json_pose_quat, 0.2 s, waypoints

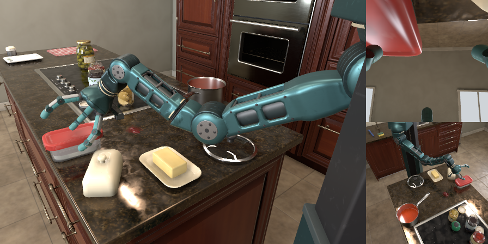R 161 689 117, -47 63 -62, -88 -29 37, 127, tips 0 -72 153, 62 36 152, -62 36 152. Camera -445 298 478, 88 10 -46, 12 -99 2
{"arm": {"position": [0.161, 0.689, 0.117], "rotation": [0.094, -0.680, 0.590, 0.425], "gripper": 0.127, "thumb": [0.000, -0.072, 0.153], "index": [0.062, 0.036, 0.152], "middle": [-0.062, 0.036, 0.152]}}

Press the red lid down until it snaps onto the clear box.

{"arm": {"position": [0.160, 0.688, 0.100], "rotation": [0.092, -0.682, 0.588, 0.426], "index": [0.063, 0.036, 0.152], "middle": [-0.062, 0.035, 0.153]}}
